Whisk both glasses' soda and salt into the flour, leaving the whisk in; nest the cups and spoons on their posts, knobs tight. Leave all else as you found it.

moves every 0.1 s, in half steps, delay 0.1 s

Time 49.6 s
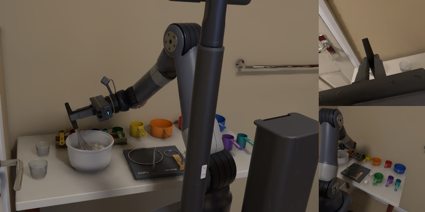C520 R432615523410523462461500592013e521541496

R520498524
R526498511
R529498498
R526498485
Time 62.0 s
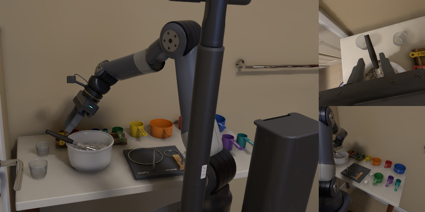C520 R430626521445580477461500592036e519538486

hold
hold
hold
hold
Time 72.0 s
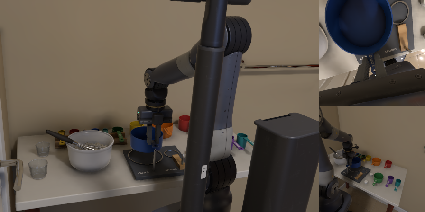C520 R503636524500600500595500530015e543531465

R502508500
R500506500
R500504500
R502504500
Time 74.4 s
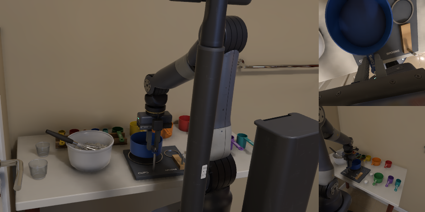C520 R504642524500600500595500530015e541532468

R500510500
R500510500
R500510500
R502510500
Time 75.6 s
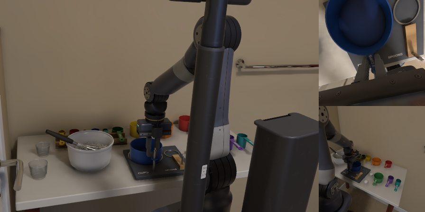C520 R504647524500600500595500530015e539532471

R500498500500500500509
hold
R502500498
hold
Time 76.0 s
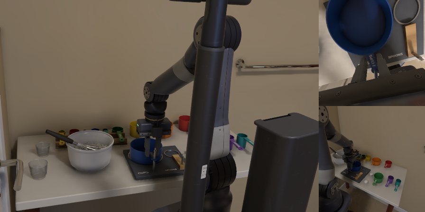C520 R504647524500600500595500530024e539532471

hold
hold
R500488500
R501476506500500500510
R508472530
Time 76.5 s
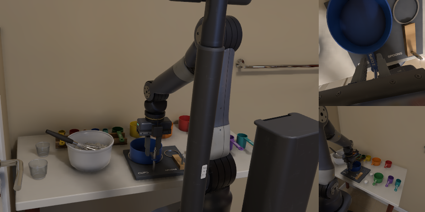C520 R504645524500600500595500530027e540532470

R514474560
R521484588
R524494605
R526498613
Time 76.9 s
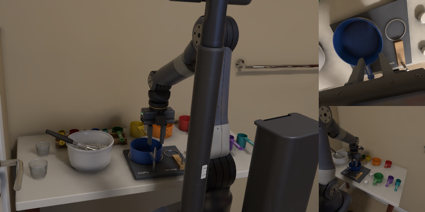C520 R508641542500600499595501530034e537533479

R526500615
R526500615
R526500613502498500500
R526498611
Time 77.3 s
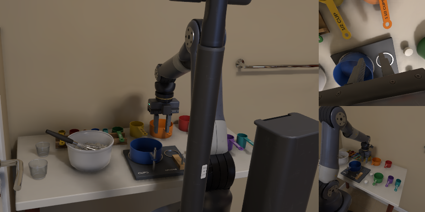C520 R512641564500600499595501530034e535537493

R525498607
R520500584
R514500560
R508498530
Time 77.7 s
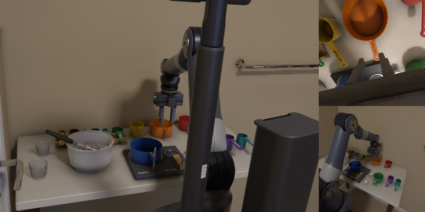C520 R518641586500600500595501531034e534546511

R502498509
hold
hold
hold
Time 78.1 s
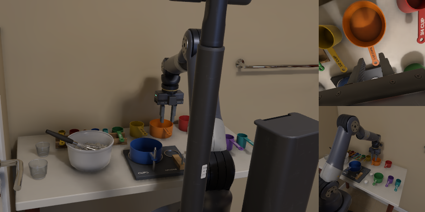C520 R518641587500600500595500531034e534546511

hold
hold
R501498496
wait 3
R502518498500500500496
R502534498
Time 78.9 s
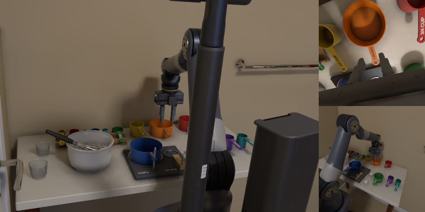C520 R518641587500600500595500531034e534546512

R502536498
R502530498500502500500
R502526498
R502520498
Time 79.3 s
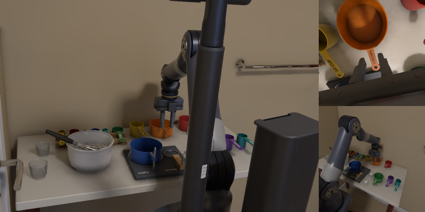C520 R518648586500600500595500530030e534548514

R500512500
hold
hold
R502498498500500500478
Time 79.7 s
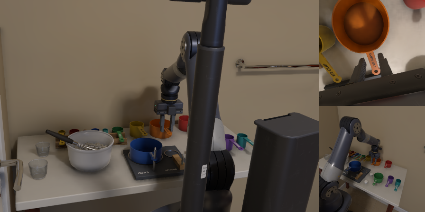C520 R518652587500600500595500530030e534549515

hold
hold
hold
hold
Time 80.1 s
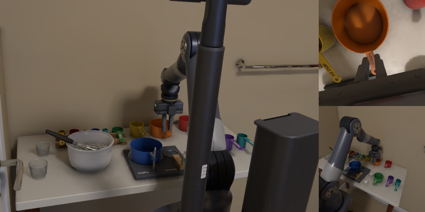C520 R518651587500600500595500530015e534549515

hold
R500482498
R499466494
R493450472
R488440447
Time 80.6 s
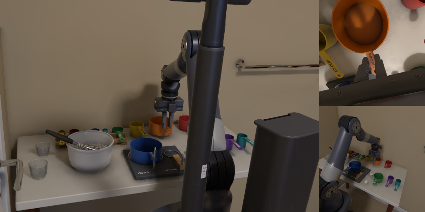C520 R518645584500600500595500530015e534546511

R481438421
R477444401
R477456393
R474466387
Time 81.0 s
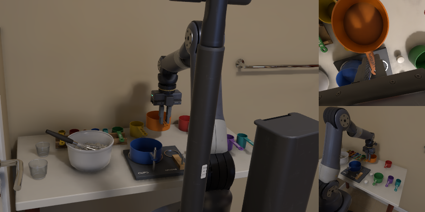C520 R513634565500600500595500530015e536537492

R474478385
R473486382
R472492384
R474498389
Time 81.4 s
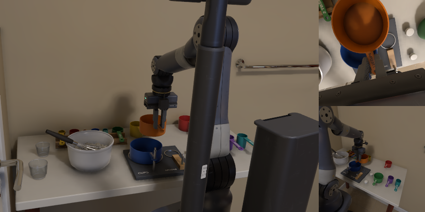C520 R507630540500600500595500530015e540532472

R480510408
R485520434
R491524463
R498520489500498500500
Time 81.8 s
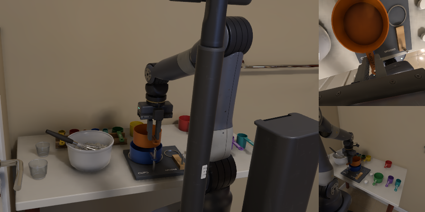C520 R503633524500600500595500530015e544531464

R502512500
R502504502500500500500
hold
hold
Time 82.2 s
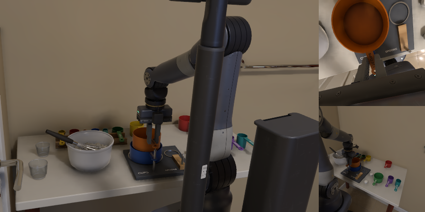C520 R503635524500600500595500531015e543531464

R500498500
hold
hold
R500500502
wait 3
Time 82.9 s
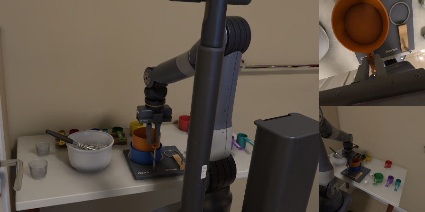C520 R503635525500600500595500531015e543531465

R502500500
R502502500
R502504500
R502508500
R502508500
R502506500
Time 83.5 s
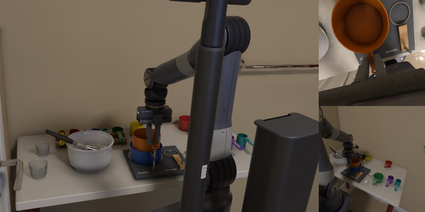C520 R503637525500600500595500531015e543531466

R502504500
R500504500
R500504500
R500504500
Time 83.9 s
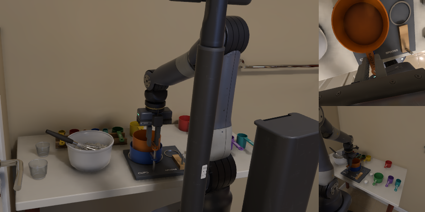C520 R503638525500600500595500531015e542531466

R502506500
R502508500
R502510500
R500510500
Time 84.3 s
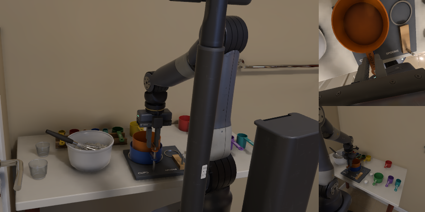C520 R503639525500600500595500531015e542532467

R500510500
R500510500
R502510500
R502510500
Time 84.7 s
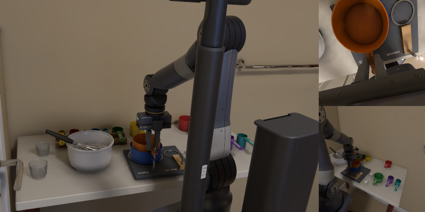C520 R503642525500600500595500531015e541532469

R500510500
R500510500
R502510500
R502510500
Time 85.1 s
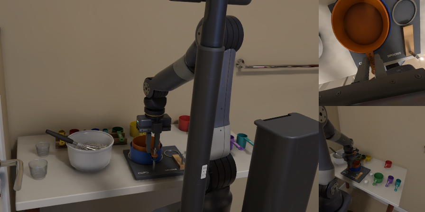C520 R503644525500600500595500531015e540532470

R500506500
R500502500
hold
hold
R502498500500500500510
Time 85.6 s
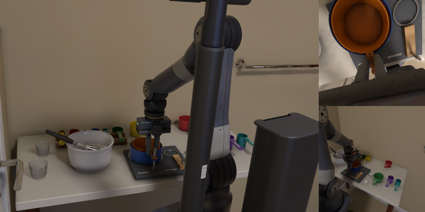C520 R503646525500600500595500531015e539532471

R502498500500500500509
R500500500
R500500500
hold
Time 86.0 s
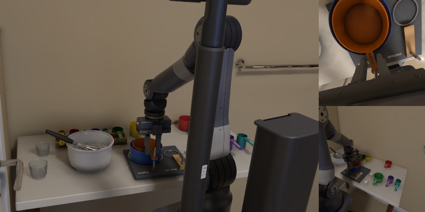C520 R503646525500600500595500531024e539532471

hold
R502488500
R506476501500500500510
R531472510500498500500
R561476521
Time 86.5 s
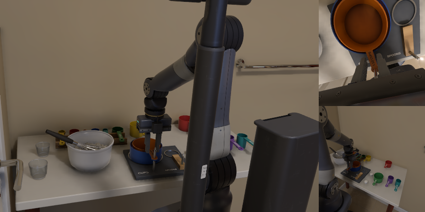C520 R504642525500600500595500531029e541532468

R588486530500498500500
R605498536500496500500
R612502539
R614502540500496500500
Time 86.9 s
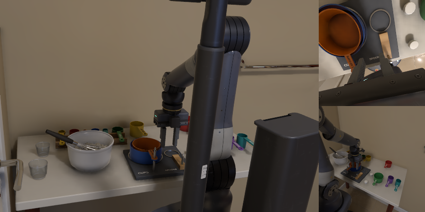C520 R524640532499600500594501533034e544531466

R612504539
R614504540500496498500
R614502540
R607502536500496498500
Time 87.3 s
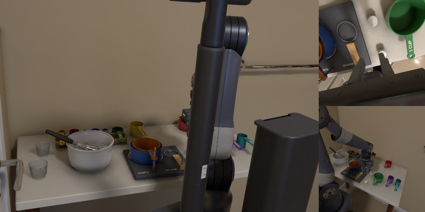C520 R549641541499600500594501535034e546532473

R588502530
R565502523
R534502513
R511500504
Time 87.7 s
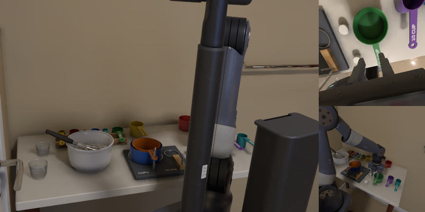C520 R566641546499600500593501537034e549533479

hold
R500500500
hold
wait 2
R498502500
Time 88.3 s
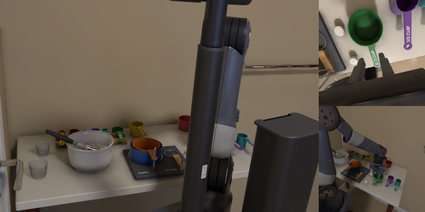C520 R566641547500600500593500537034e549533480

hold
R500500500
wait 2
R504524501500500500496
R506546501
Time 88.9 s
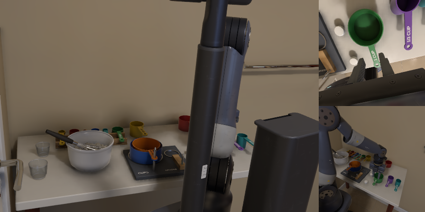C520 R567643547500600500593500537034e549533481

R506546501
R502532500
R500518498
hold
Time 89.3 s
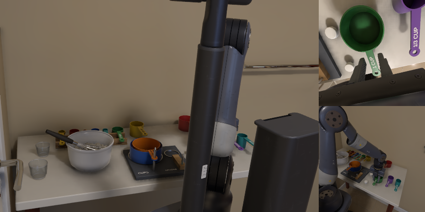C520 R567651547500600500593500537030e551535486

hold
R500500500502500500478
hold
R500500500500500500500
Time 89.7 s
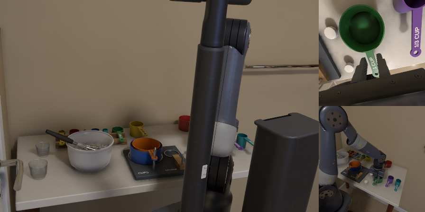C520 R567651547500600500593500537020e551535486

hold
hold
hold
R500484500
R496466499
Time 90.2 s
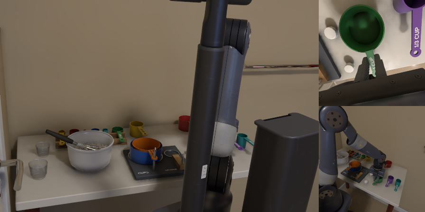C520 R567650547500600500593500537015e551534485

R471452490
R443446480500502500500
R414448472
R397458467500504500500
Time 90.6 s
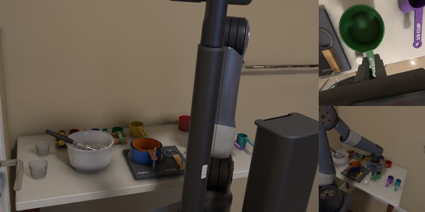C520 R556639543500600500593499536015e546532474

R389462465
R389464465500504502500
R387468463500504502500
R387474463500504502500
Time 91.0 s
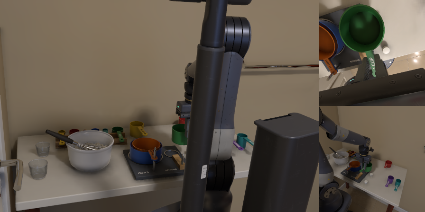C520 R531631536501600501594499533015e545531462

R383484464
R387496465500504502500
R404510470
R429520479500502502500
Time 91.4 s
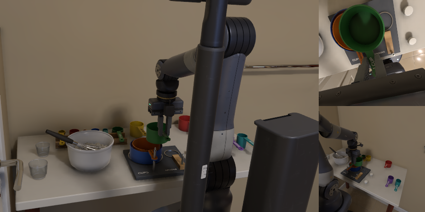C520 R510630529501600501595499531015e545531461

R461528490
R486528497
R500516500
R502504500
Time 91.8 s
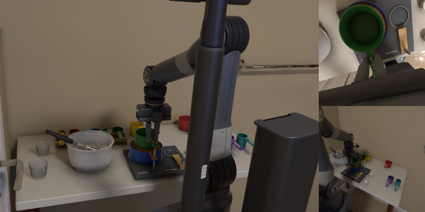C520 R503635527500600500595500530015e543531466

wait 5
R502498500
hold
R502500500
hold
hold
R502504500
R500508500
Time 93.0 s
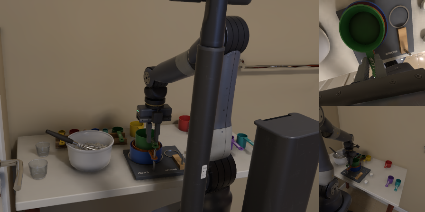C520 R503635527500600500595500530015e542531466

R500510500
R500508500
R502506500
R502506500
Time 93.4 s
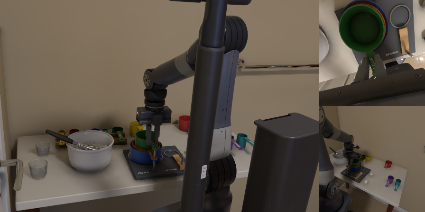C520 R503637527500600500595500530015e542532467

hold
R500504500
R500500500
hold
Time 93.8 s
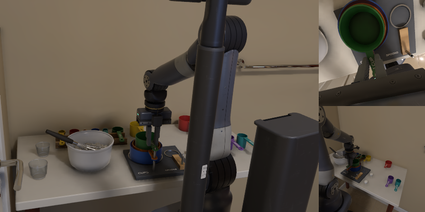C520 R503638527500600500595500530015e541532468

hold
R502498500
hold
hold
R500498502
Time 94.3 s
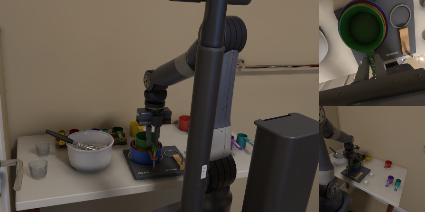C520 R503638527500600500595500530015e542532467

hold
hold
R500500500502500500500
R500502500
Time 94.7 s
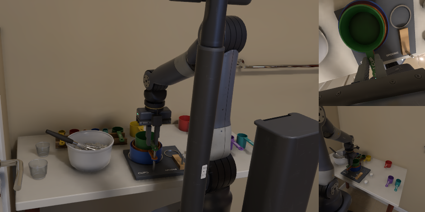C520 R503638527500600501595500530015e541532468

R502506500
R500500500
hold
R502498500
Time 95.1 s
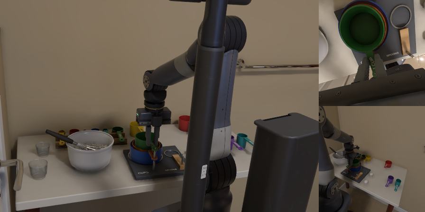C520 R503638527500600501595500530015e541532468

hold
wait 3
R500498498
R500496498500502500500
R500498498
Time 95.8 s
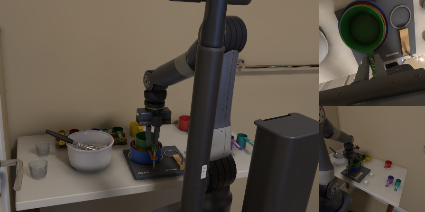C520 R503638527500600501595500530015e542532467

R502502500
R502504500
R500504500
R500506498
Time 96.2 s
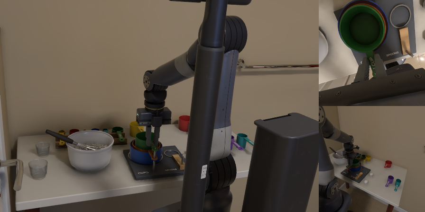C520 R503638527500600501596500529015e541532468

R502510498
R502510500500500502500
R500510500
R500510500
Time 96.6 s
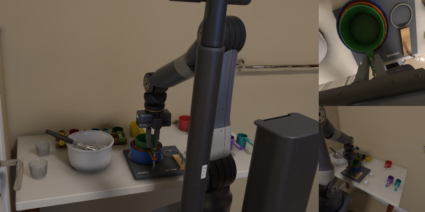C520 R503640526499600501596500530015e541532469

R500510500
R502510500
R502512500
R500510500
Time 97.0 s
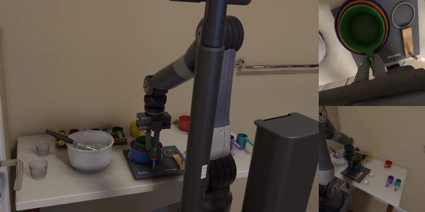C520 R503643526499600501596500530015e540532470

R500508500
hold
hold
hold
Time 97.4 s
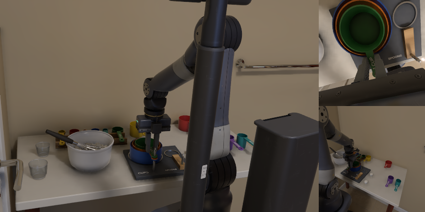C520 R503644526499600501596500530015e539532471

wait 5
R500500500500500500510
R500500500500500500509
hold
hold
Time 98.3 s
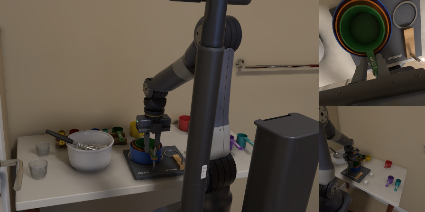C520 R503645526499600501596500530024e539532471

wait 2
R502488500
R505476505500500500510
R520472535
R535476568
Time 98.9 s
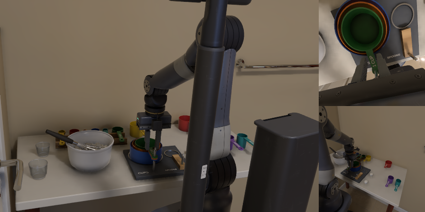C520 R504640529499600501596500530024e540532470

R550488596
R561496612
R563502621
R565504621500502498500
